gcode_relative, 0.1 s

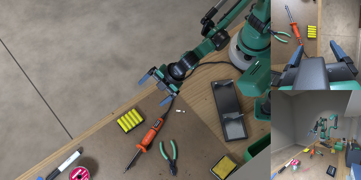R 296 265 167, 52 17 -84, 77 -51 37, 76. Camera 220 814 1341, 10 -42 -90, -99 -14 -4

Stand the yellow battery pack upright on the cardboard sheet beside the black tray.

G91 G1 X8.4 Y4.1 Z-9.4 A-8.7 B0.0 C6.3 S76.0
